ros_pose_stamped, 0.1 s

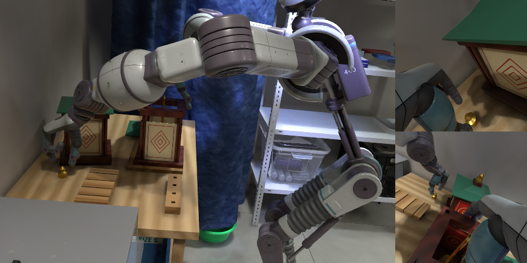R 540 277 1011, -5 13 -99, 95 32 -1, 119, tips 21 -26 145, 30 140 148, 6 140 150. L 760 543 864, -1 0 -100, -100 -7 1, 26, tips 22 -26 153, 22 -91 154, 8 -54 93. Base. Camera 80 1475 1410, 25 -90 -35, -95 -30 10
right_pose: {position: {x: 0.5397, y: 0.2766, z: 1.0107}, orientation: {x: -0.582, y: -0.810, z: -0.037, w: 0.059}}
right_gripper: {position: 0.1190}
right_thumb: {thumb_x: 0.0215, thumb_y: -0.0258, thumb_z: 0.1448}
right_index: {index_x: 0.0298, index_y: 0.1397, index_z: 0.1476}
right_middle: {middle_x: 0.0059, middle_y: 0.1396, middle_z: 0.1501}
left_pose: {position: {x: 0.7603, y: 0.5425, z: 0.8636}, orientation: {x: 0.731, y: -0.683, z: -0.002, w: 0.002}}
left_gripper: {position: 0.0261}
left_thumb: {thumb_x: 0.0217, thumb_y: -0.0260, thumb_z: 0.1531}
left_index: {index_x: 0.0224, index_y: -0.0905, index_z: 0.1545}
left_middle: {middle_x: 0.0084, middle_y: -0.0543, middle_z: 0.0932}
base: {forward: 0.0000, left: 0.0000, turn_left: 0.000}

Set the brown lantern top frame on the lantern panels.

right_pose: {position: {x: 0.5396, y: 0.2766, z: 1.0113}, orientation: {x: -0.582, y: -0.810, z: -0.037, w: 0.059}}
right_thumb: {thumb_x: 0.0204, thumb_y: -0.0179, thumb_z: 0.1468}
right_index: {index_x: 0.0298, index_y: 0.1317, index_z: 0.1506}
right_middle: {middle_x: 0.0060, middle_y: 0.1296, middle_z: 0.1521}
left_pose: {position: {x: 0.7602, y: 0.5425, z: 0.8637}, orientation: {x: 0.731, y: -0.683, z: -0.002, w: 0.002}}
left_gripper: {position: 0.0258}
left_thumb: {thumb_x: 0.0215, thumb_y: -0.0259, thumb_z: 0.1532}
left_index: {index_x: 0.0224, index_y: -0.0906, index_z: 0.1544}
left_middle: {middle_x: 0.0084, middle_y: -0.0543, middle_z: 0.0933}
base: {forward: 0.0001, left: 0.0001, turn_left: 0.000}
